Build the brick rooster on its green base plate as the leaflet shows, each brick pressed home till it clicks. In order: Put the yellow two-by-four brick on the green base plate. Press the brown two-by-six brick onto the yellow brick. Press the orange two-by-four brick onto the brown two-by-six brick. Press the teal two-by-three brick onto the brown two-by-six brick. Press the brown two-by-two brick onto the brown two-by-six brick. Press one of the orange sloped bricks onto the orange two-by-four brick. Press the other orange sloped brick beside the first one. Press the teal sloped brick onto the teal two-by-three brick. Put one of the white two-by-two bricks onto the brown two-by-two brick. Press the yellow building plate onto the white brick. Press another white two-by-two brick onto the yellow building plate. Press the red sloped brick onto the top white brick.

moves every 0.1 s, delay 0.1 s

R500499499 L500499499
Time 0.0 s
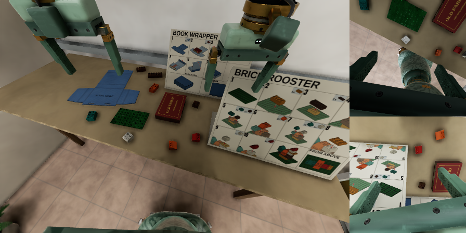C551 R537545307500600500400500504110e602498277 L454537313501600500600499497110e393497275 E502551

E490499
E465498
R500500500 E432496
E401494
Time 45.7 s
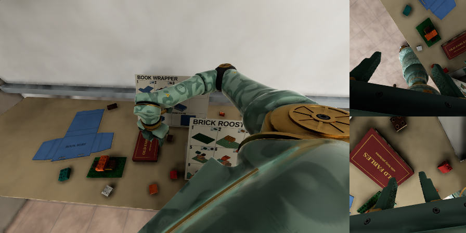C549 R481613312500600501587500450042e546554343 L396546272500600501577499563098e389497198 E459549

L486552512500506500500
L486553512500506500491
L486553512500506500500
L486553512501506500492
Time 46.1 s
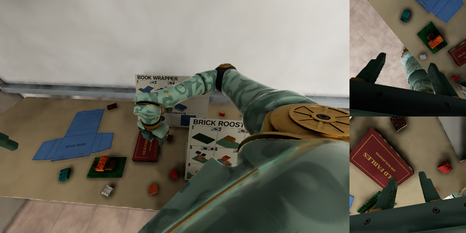C549 R481613312500600501587500450042e546554342 L390569277501600500583499556081e384510203 E459549

L486553512501506501500
L486553512500506501492
L486553513500506500500
L485553513501506500492
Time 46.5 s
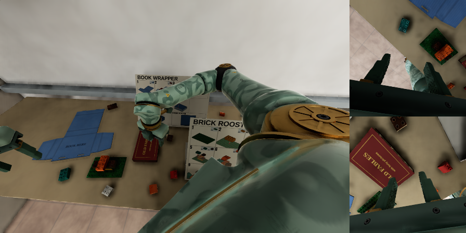C549 R481613312500600501587500450042e546554343 L384593282501600499588500548065e382524210 E459549

L485553513501506501500
L486553513501506501492
L486552513501506501500
L486550512500506501500
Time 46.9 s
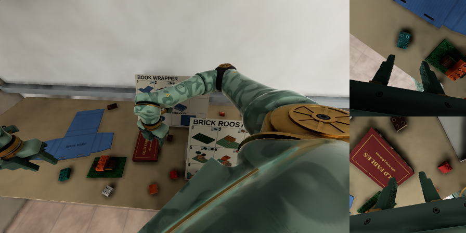C549 R481613312500600501587500450042e546554343 L377616288501600500592499540049e384540217 E459549

L491542508500504501500e513525517
L496532504e509517510
L498516501
L499505500
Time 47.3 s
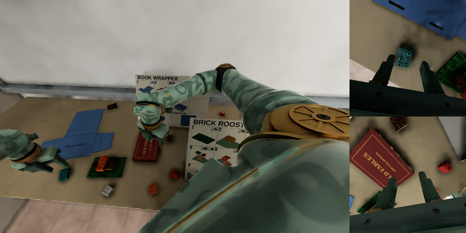C549 R481613312500600501587500450042e546554342 L374633291500600499593500535049e389551225 E459549

hold
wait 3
L500498500
hold
hold
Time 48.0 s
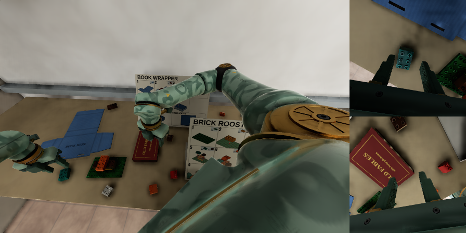C549 R481613312500600501587500450042e546554342 L374633291500600500593500536049e390552225 E459549

hold
L499510497
L498521495501499500500
L499525496
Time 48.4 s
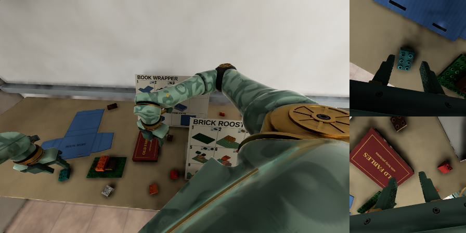C549 R481613312500600501587500450042e546554342 L374636290500600500593500536049e390553225 E459549

L499522498
L501513499500500500500
hold
L500499500
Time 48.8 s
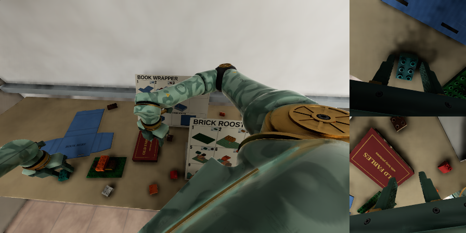C549 R481613312500600501587500450042e546554342 L373644289500600500593500537049e392559226 E459549

L500499500500500500460
L500499500500500500460
L500500500500500500466
hold
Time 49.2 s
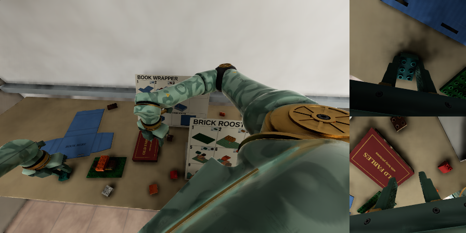C549 R481613312500600501587500450042e546554342 L373644290500600500593500537030e392559226 E459549

hold
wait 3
L503485500500499500500
L508470502500496500500
L523464507499487499500
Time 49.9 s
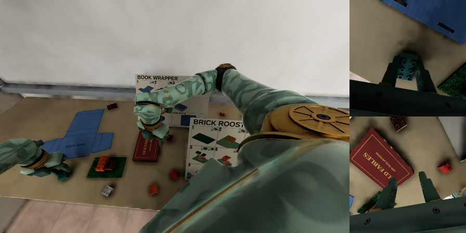C549 R481613311500600500587500450042e546554342 L374640290500600500593500538030e391557225 E459549

L541465513499477498500e498472506
L550467515499472498500e501471511
L551470514499471498500e504474512
L550473511499471498500e505477512
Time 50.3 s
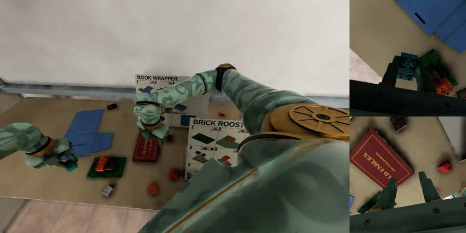C549 R481613312500600500587500450042e546554342 L391625295502600500575498567030e389546226 E459549

L549475507499470499500e507475514
L549480503499470500500
L546486500500470501500
L545497496500470501500
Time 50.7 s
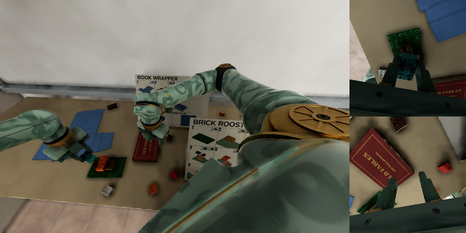C549 R481613312500600501587500450042e546554342 L412616298503600500539499592030e392535232 E459549

L541507494500472501500
L530518495500479501500
L517523497500488501500
L507516498
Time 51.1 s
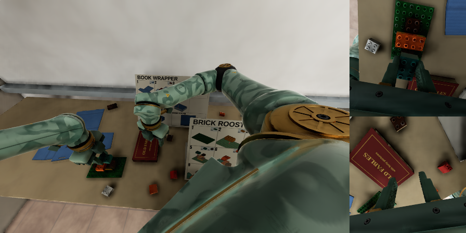C549 R481613312500600501587500450042e546554342 L427621296501600501504499600030e397531237 E459549

hold
L500500499500499500500
hold
hold
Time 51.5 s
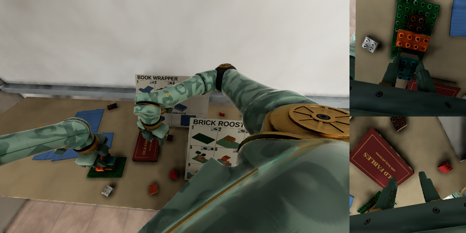C549 R481613312500600501587500450042e546554343 L428623296500600501501499600030e398533239 E459549

L502505501
L503511502501499499500
L502515502
L501514501
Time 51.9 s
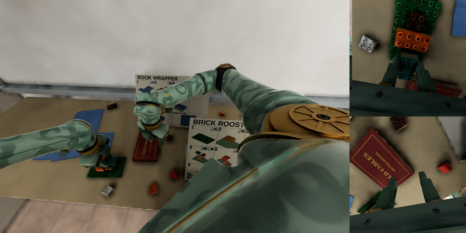C549 R481613312500600501587500450042e546554342 L429627296501600501500499600030e398535239 E459549

L501508500
hold
hold
L497502499
L495504499
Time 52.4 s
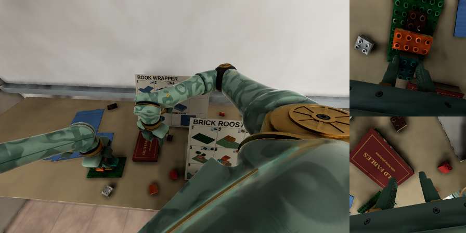C549 R481613312500600501587500450042e546554342 L429630296501600502500498600030e399538240 E459549

L496504499
L499503499
L500501500
L500500500
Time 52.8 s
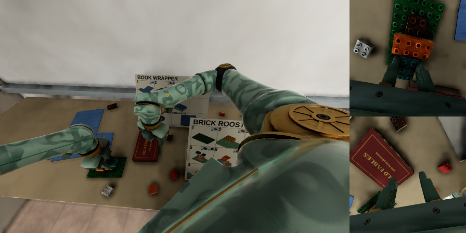C549 R481613312500600501587500450042e546554342 L428632296501600501500499600030e398539239 E459549

L500500499
hold
L501500499
L502500500
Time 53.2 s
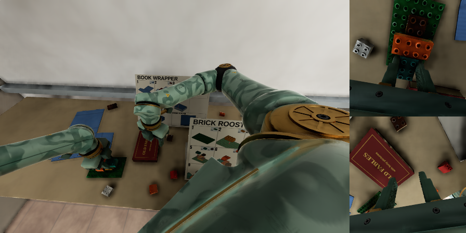C549 R481613312500600501587500450042e546554342 L428632296501600502500498600030e398539239 E459549

L501500501
L500501501
L499504500
L500507499
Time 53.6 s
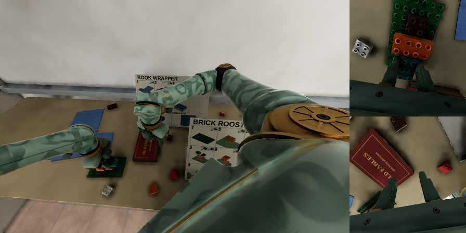C549 R481613312500600501587500450042e546554343 L428632296501600501500499600030e398540240 E459549

L500509499
L500510499
L500510499
hold
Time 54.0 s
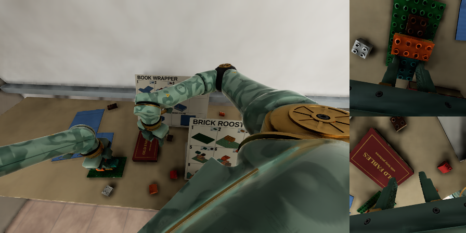C548 R481613312500600501587500450042e546554343 L428633297501600502500498600030e398541240 E459549

hold
L500505499
L500501499
L500500499
L500499499500500500512
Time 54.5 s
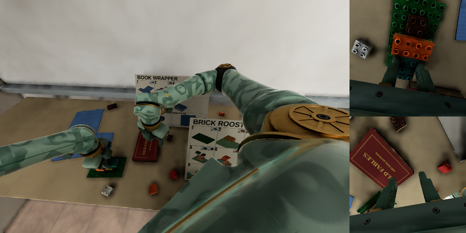C549 R481613312500600500587500450042e546554342 L428633296501600501500499600030e399540240 E459549

hold
hold
hold
R501500500500499500500 L500498499
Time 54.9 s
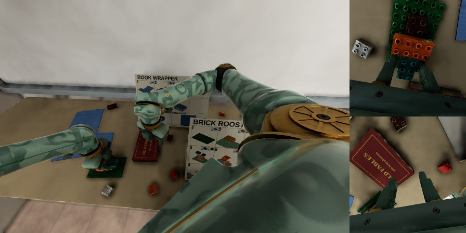C549 R481613312500600501587500450042e546554342 L428633296501600501500499600042e399540240 E459549

R502502502500494500500 L498487497
R503503506500487500500 L495476491
R505505509500480500500 L486477475
R507507511500475500500 L476485458
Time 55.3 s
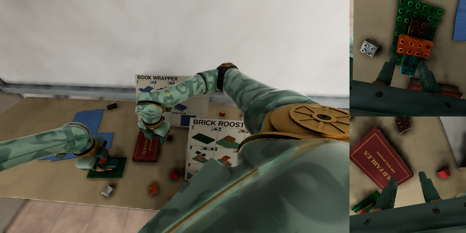C549 R482614313500600500593500462042e547553343 L426626293501600502500498600042e396536237 E459549

R507507512500473500500 L471490449
R507507512500472500503 L470493447
R507507513500472500500 L470497446
R507507512500472500500 L470500446
